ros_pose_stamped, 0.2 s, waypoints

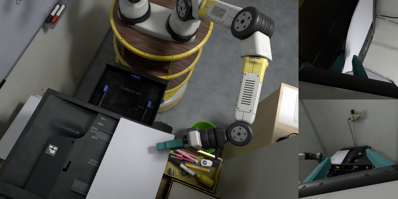R 368 -221 633, 93 34 -13, 34 -94 -4, 110. L 745 234 383, 36 -79 -50, 21 -45 87, 26. Camera 921 200 1204, -37 -8 -93, -34 94 6
right_pose: {position: {x: 0.3681, y: -0.2207, z: 0.6330}, orientation: {x: -0.741, y: -0.118, z: -0.649, w: 0.128}}
right_gripper: {position: 0.1100}
left_pose: {position: {x: 0.7454, y: 0.2341, z: 0.3825}, orientation: {x: 0.845, y: 0.185, z: 0.109, w: 0.490}}
left_gripper: {position: 0.0262}

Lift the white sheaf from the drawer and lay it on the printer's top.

right_pose: {position: {x: 0.3681, y: -0.2207, z: 0.6330}, orientation: {x: -0.740, y: -0.118, z: -0.649, w: 0.128}}
left_pose: {position: {x: 0.7276, y: 0.2722, z: 0.3850}, orientation: {x: 0.842, y: 0.185, z: 0.111, w: 0.494}}
